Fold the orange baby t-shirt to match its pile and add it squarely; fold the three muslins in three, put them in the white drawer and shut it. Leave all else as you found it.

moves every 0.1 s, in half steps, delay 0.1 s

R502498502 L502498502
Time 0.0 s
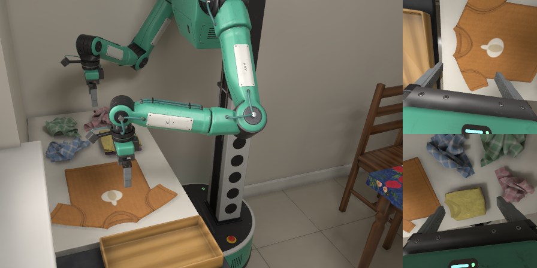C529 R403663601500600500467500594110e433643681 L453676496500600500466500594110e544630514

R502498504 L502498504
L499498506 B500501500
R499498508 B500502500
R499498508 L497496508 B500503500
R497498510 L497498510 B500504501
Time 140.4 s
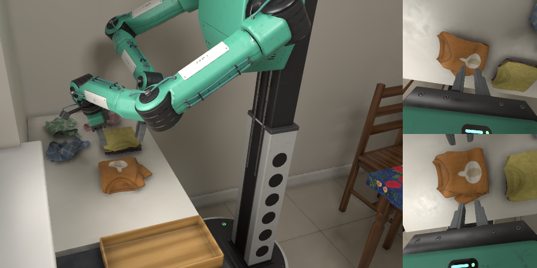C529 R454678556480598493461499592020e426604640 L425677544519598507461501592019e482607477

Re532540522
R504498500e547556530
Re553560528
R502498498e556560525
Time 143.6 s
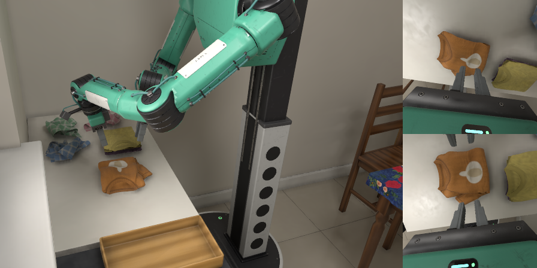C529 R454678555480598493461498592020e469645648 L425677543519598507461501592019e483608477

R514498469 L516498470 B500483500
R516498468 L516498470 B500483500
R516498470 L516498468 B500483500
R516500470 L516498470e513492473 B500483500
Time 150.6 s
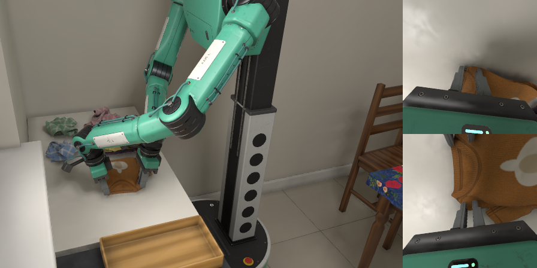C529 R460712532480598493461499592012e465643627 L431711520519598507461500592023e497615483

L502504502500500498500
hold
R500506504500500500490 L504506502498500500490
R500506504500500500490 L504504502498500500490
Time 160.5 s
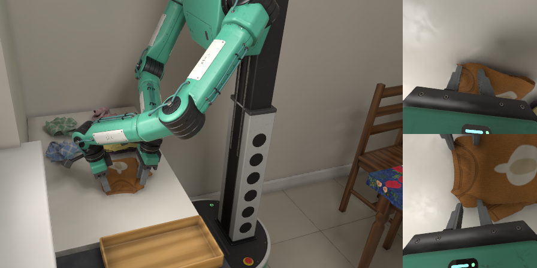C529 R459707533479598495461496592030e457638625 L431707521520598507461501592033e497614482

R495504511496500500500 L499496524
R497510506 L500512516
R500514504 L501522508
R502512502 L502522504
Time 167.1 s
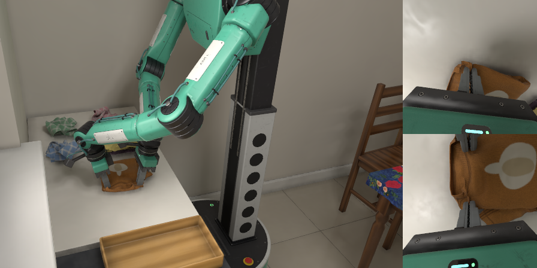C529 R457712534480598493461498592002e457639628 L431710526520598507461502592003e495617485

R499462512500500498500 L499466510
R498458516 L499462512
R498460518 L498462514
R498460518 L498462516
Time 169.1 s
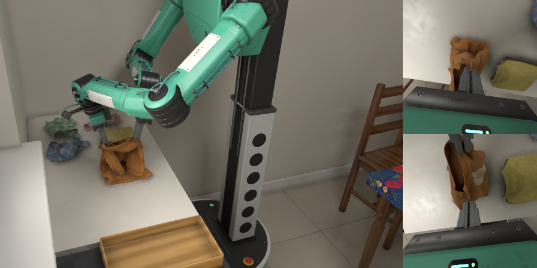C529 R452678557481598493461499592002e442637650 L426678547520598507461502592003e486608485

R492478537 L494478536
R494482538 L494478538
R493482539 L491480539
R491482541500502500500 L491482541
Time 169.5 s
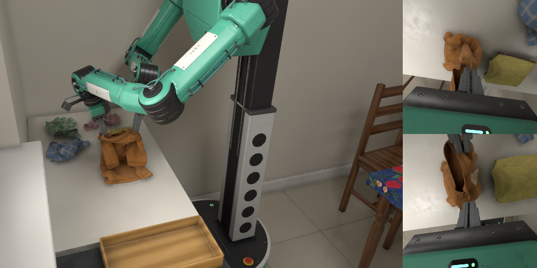C529 R450674565481598493461499592002e441637657 L424673554520598507461502592003e482608489

R491482541 L491482539500500502500
R491486541e486490537 L491484539
R491488541 L491486539e477494525
R494490534 L494490536
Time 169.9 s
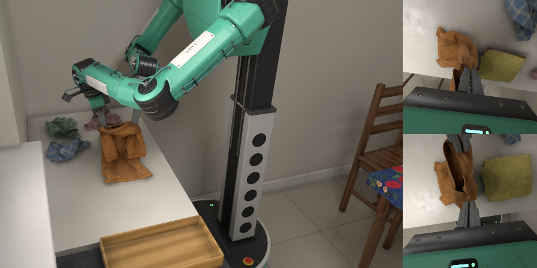C529 R448670573481598493461499592002e439635665 L422670563520598507461501592003e478608494

R497492526 L495492526
R498496514 L500496514
hold
hold
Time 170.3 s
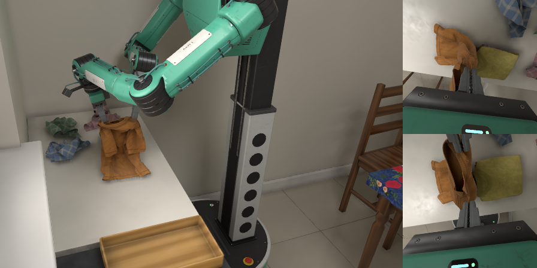C529 R446669579481598493461499592002e438634671 L420668568520598507461501592003e475608498

hold
hold
hold
R504500498 L502500498
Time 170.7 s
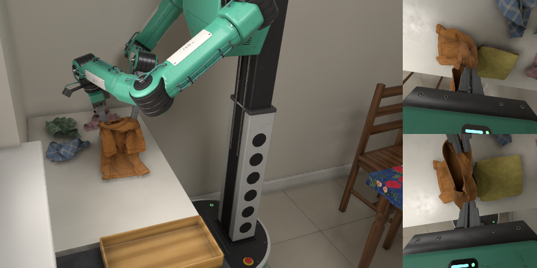C529 R446669579481598493461499592002e438634671 L420668568519598507461501592003e475608498

hold
hold
hold
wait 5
R502498500e516514500
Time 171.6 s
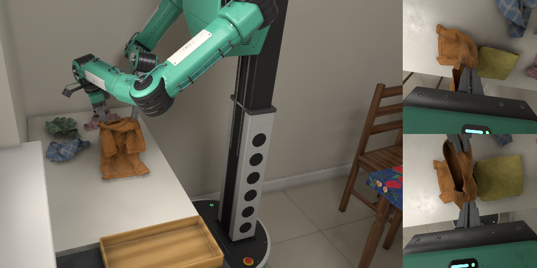C529 R447669579481598493461499592002e438634670 L420669568520598507461501592003e475608498

Re548532502
Re570544500
R502498500e581544497 L504496500
Re584542492
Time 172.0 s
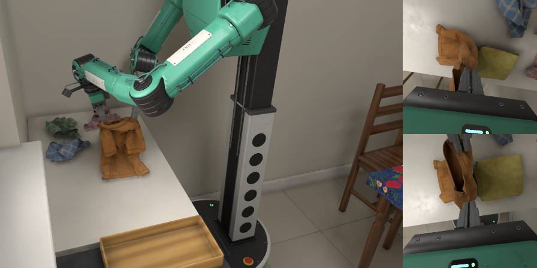C529 R447669578481598493461499592002e446639671 L420669568520598507461501592003e475608498

Re584538488
Re584534484
R502498500e585530482
Re564520483
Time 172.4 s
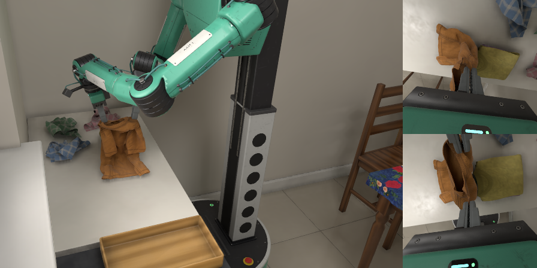C529 R447669578481598493461499592002e464648668 L421668568520598507461501592003e475608498

hold
hold
hold
hold
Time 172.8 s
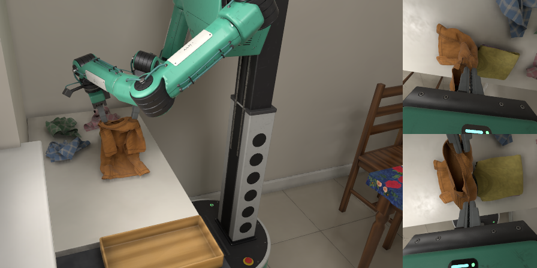C529 R447669578481598493461499592002e473650666 L421668568519598507461501592003e475608498

R502498502
R501496508 L501496506
R500494514 L498494514
R497490522 L497490524
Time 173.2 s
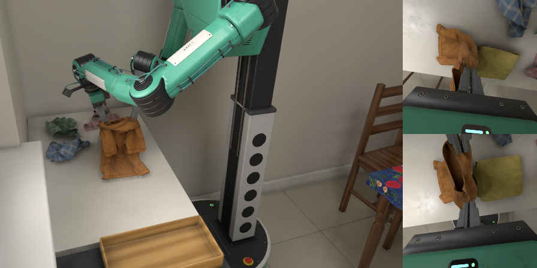C529 R447669579481598493461499592002e472650667 L420668568519598507461501592003e475608498

R495488530 L497488530
R494486534 L494486532
R496486532 L494486532
R496486532 L496486532
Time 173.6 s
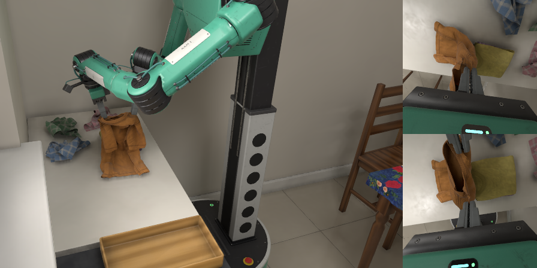C529 R445667584481598493461499592002e472650672 L419666574520598507461501592003e472608502

R496488532 L497486530
R496488532 L495486530
R496486532 L494486532
R496486532 L494486532
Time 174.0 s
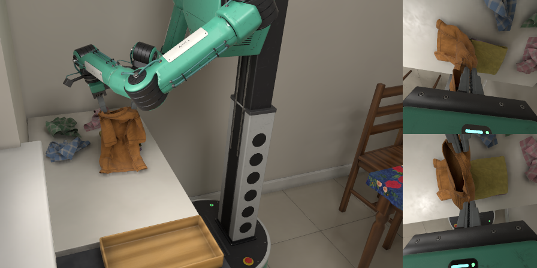C529 R444664591481598493461499592002e472649677 L418664580520598507461501592003e469607507

R497488530 L495486530
R499490524 L497490524e486490516
R500492518 L500492516
R501494508 L501494508
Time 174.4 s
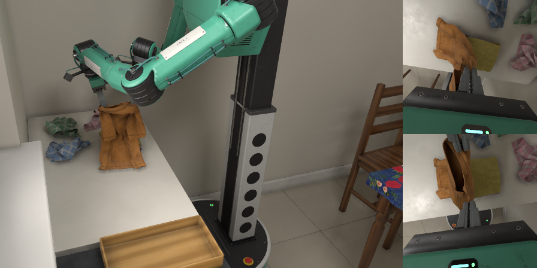C529 R443662597481598493461499592002e472647683 L417662587520598507461501592003e466606512

hold
R502498498
L502498498
hold
hold
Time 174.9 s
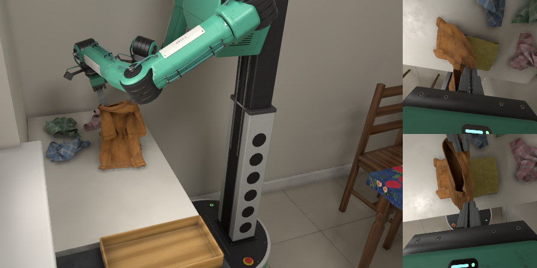C529 R443661598481598493461499592002e472647684 L416661588520598507461501592003e466606512

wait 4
Re517506492
Re549514479
Re570520468
Re577520461
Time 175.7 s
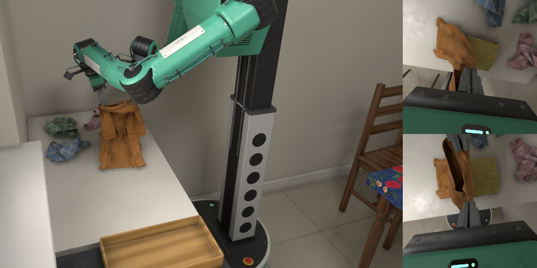C529 R443661598481598493461499592002e476649682 L416661588520598507461501592003e466605512

R502498500e576516456
Re554510468
hold
hold
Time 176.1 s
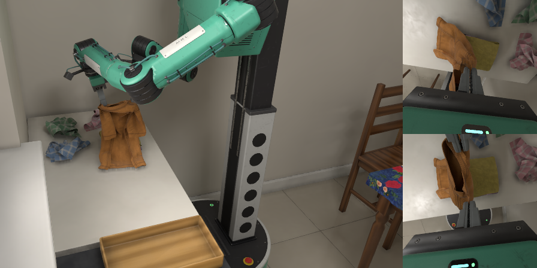C529 R443661598481598493461499592002e491652674 L416661588520598507461501592003e466605512

hold
R501500506 L501500506
R499500512 L499500512
R498500520 L498500520
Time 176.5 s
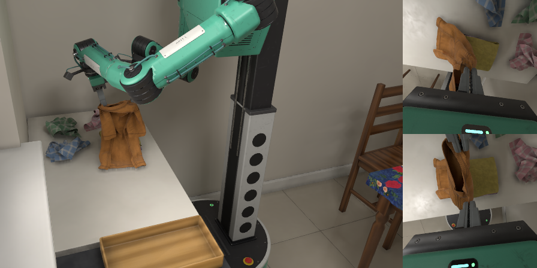C529 R443661599481598493461499592002e492652674 L416661588520598507461501592003e466606513

R495500526 L495500526
R495502530 L493502529
R493504529 L493502529
R495504530 L495502528
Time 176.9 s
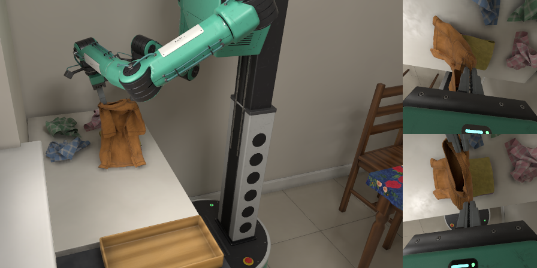C529 R441662604481598493461499592002e492651679 L415662593520598507461501592003e464606518

R495502528 L495502528
R495502528 L493502527
R493502527500502502500 L493502527
R493502529 L495502528
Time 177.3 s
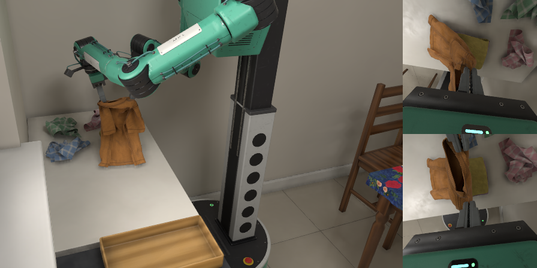C529 R440663610481598493461499592002e493650685 L413663599520598507461501592003e462606524

R495502528 L495502528502498500500
R497502522 L495500522
R498500514 L496500514
R499498506 L499498506
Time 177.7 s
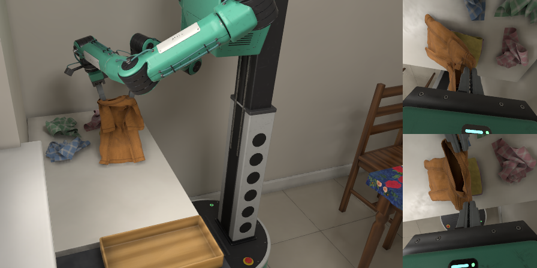C529 R438664616480598493462499592002e495648691 L411663605520598508461501592003e461606529

hold
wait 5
R504498498
hold
hold
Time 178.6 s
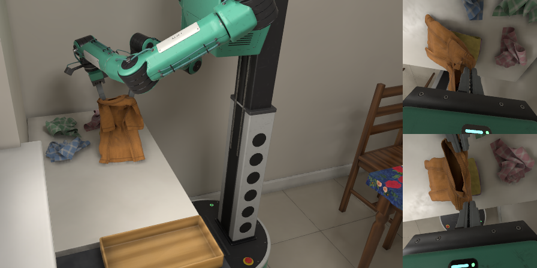C529 R438664617480598493462499592002e495648692 L411663606520598508461501592003e461606530

hold
R502496502 L502496502
R499492506 L501492506
R499488512 L499486510
R496484514 L496484514
R496484516 L496482516
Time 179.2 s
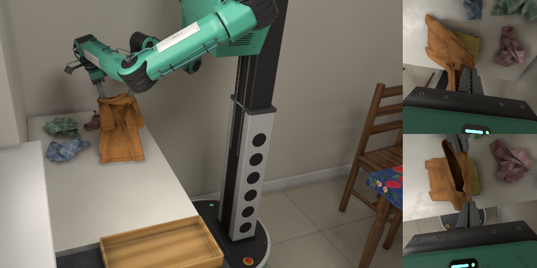C529 R437662618480598493462499592002e494647692 L411662607520598508461501592003e460605532

R496484516 L496482516498502502500
R496484514 L496482516
R496484514502500498500 L496482516
R496482516 L496482514
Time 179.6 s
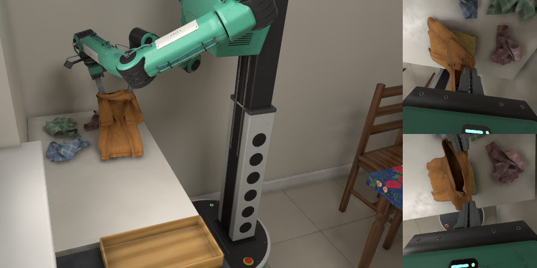C529 R436659621480598493462499592002e493647694 L409659611519598506462502592003e458603535

R496484514 L496484514
R499486512 L499486512
R499490508 L499488508
R502494504
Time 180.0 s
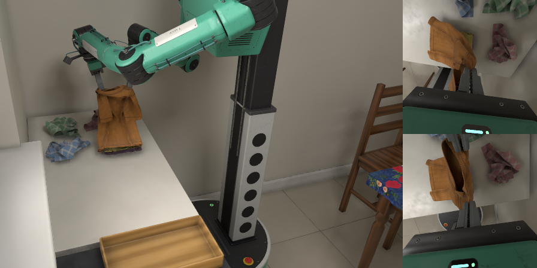C529 R435656624481598493461499592002e492646695 L408656614519598506461502592003e457601538

hold
hold
R502498498
L504498500
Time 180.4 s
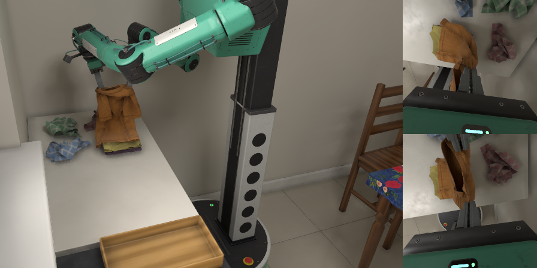C529 R435656625481598494461499592002e492646695 L408655614519598506461502592003e457601539

hold
hold
hold
L504498498
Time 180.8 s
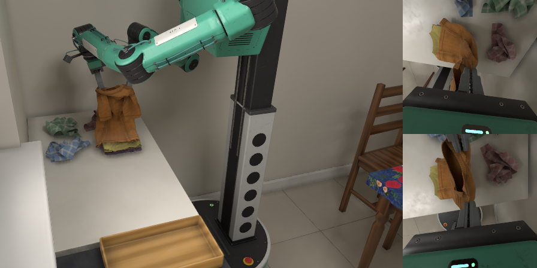C529 R434656625481598494461499592002e491646695 L408655614519598506461502592003e457601539

hold
hold
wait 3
R502494498 L502492498e496488500
R502482498e498484502 L502480498e496476500
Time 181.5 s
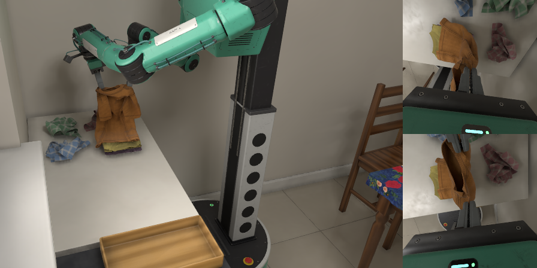C529 R434656625481598494461499592002e491646695 L408655614519598506461502592003e457601539

R504466500e498466504 L502466498e498464502
R504452500e496458502 L504452500e500456502
R504442498e493456495 L504442500e498452502
R502444498e493458493 L504442498e498452502
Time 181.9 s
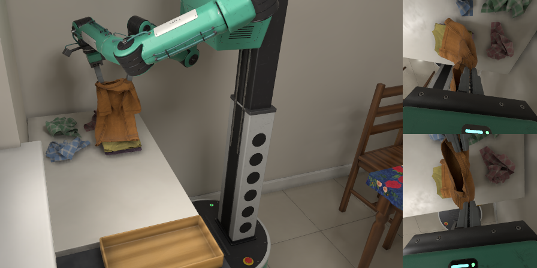C529 R434648625481598493461499592002e491640696 L408647615519598506461502592003e456594538

R502452498e498458498 L502452498e498454502
R502456498e498456500 L502456498e498454502
R502458498e500456502 L502458500e500456502
R504466500e505454507 L504466498e502460504
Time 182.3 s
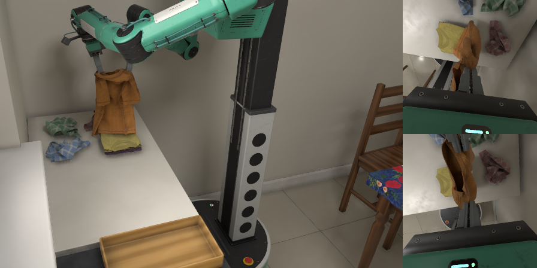C529 R434638625481598494461499592002e490631695 L408637614519598506461502592003e456585538

R504482500e505470505 L504482498e502476504
Re502490502
hold
hold
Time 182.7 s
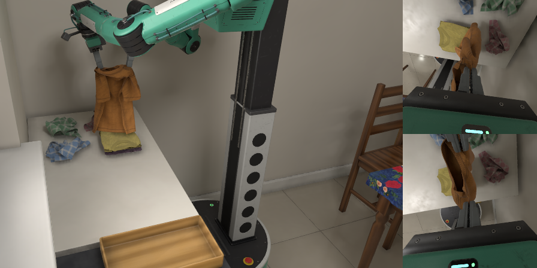C529 R435635625481598494461499592002e492625696 L408634614519598506461502592003e457579538

hold
hold
hold
R507496491 L507498491
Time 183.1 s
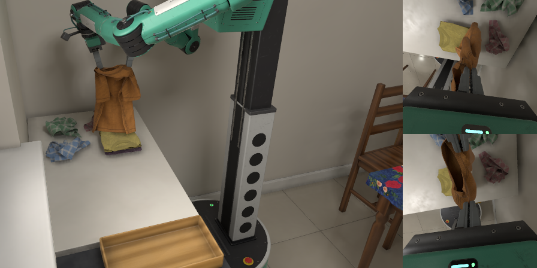C529 R434635625481598493461499592002e491625696 L408634614519598506461502592003e457579538

R510496481 L510498481
R516494468 L514496467
R519492460 L519496460
R519492458 L521496458
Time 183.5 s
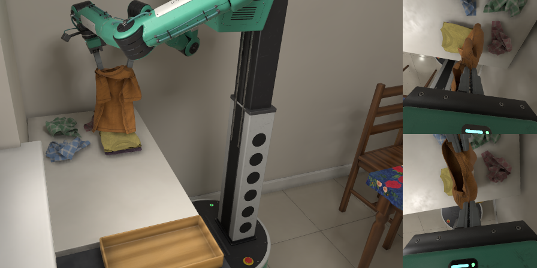C529 R436634621481598494461498592002e491626692 L410634610519598506461501592003e457580534

R519492458498498500500e461502485 L521496458
R521492458e420488511 L519496460
R519492460e395480518 L517496460500500498500
R519494460e396476508 L517496460
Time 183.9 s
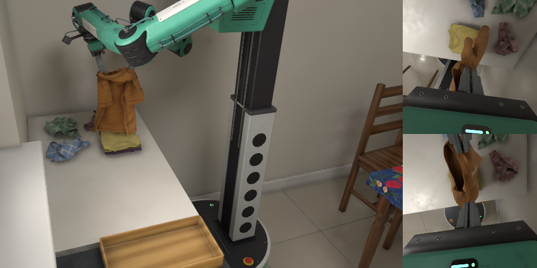C529 R440633612480598493461499592002e482626689 L413634601519598507461501592003e460582525

R521494460e404476495 L519496458
R523492458e413476486 L521496456
R523492458e420478477 L521496456
R521492458e425478469 L521496458
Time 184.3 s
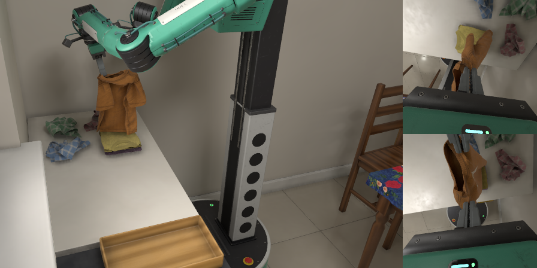C529 R443632603480598493461499592002e463622689 L417633593520598507461501592003e463583516

R519492460500500500500e431478466 L519496458
R519492462e440478461 L519496458
R519494462e448480460 L519496460
R518494468e460486465 L516496468
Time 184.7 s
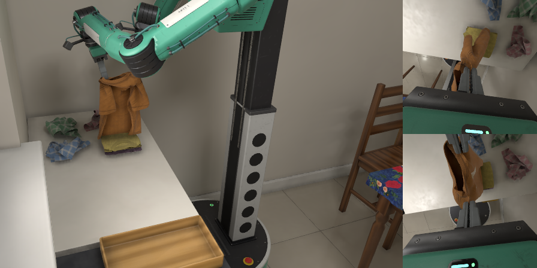C529 R447631595480598493461499592002e448617682 L420633584520598507461501592003e467583508

R513494475e473490473 L513496477
R510496487e486494484 L508498487
hold
hold
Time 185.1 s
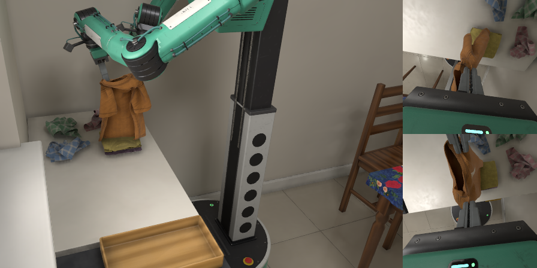C529 R449630590481598493461499592002e442615676 L422632579520598507461501592003e469583503

hold
hold
hold
hold
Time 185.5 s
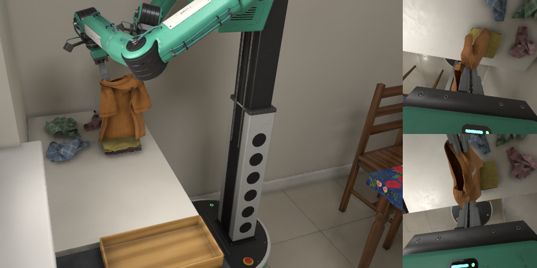C529 R449630591481598493461499592002e442615676 L422633580520598507461502592003e469583503

hold
hold
hold
R502498498 L502498496
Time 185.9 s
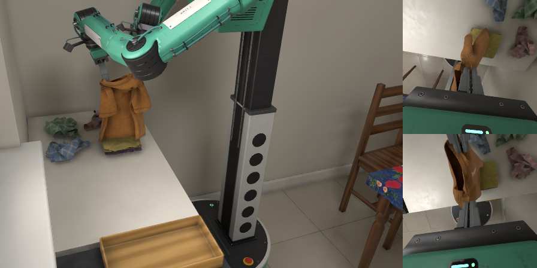C529 R449630591481598493461499592002e442615676 L422633579520598507461502592003e469583503

R505498489e489496487 L504498486
R509496475e479492471 L507498475
R513496459500498502500e473490453 L513496459
R516494448e471488440 L516494448
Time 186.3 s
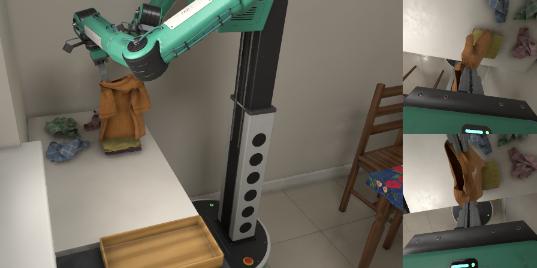C529 R449630587480598493461499592002e440614673 L422632576520598507461502592003e470583501

R517494442500500500500e473486434 L517494442
R517494442e479486435 L517494442
R517494444e485488436 L517496444
R516494446e491490439 L516496446
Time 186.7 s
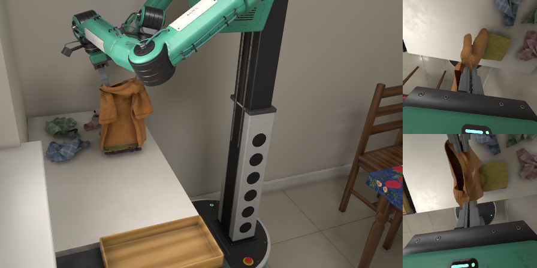C529 R452629575480598493461499592002e435612660 L425632564520598507461501592003e476582492

R518494446e493490439 L516494446502500500500
R517494444e487482438 L516494446
R517494444e481472439 L515496443
R514494447e479466441 L514496445
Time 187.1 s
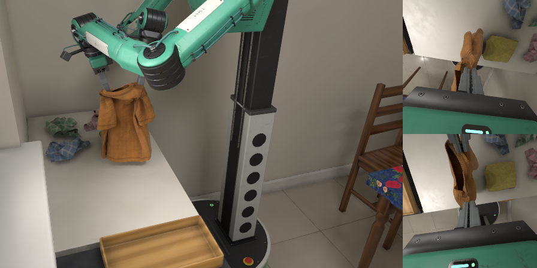C529 R455628563480598493461499592002e433609647 L428631552520598508461500592003e483581483

R513496459e481472454 L511496457
R509496471e486478466 L509496471
R506496487 L506496487
hold
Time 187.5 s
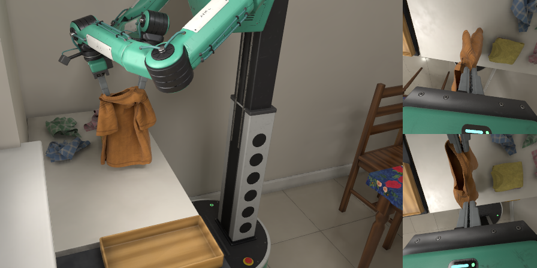C529 R457628554480598493461499592002e429604637 L430630543520598508461500592003e488579477

hold
hold
R502498502
hold
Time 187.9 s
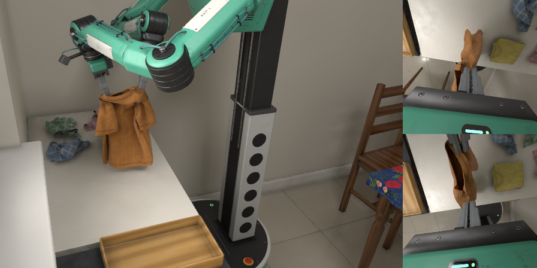C529 R457628554480598493461499592002e429603636 L430630543520598508461500592003e489579476

R502498502
L502498504
hold
hold
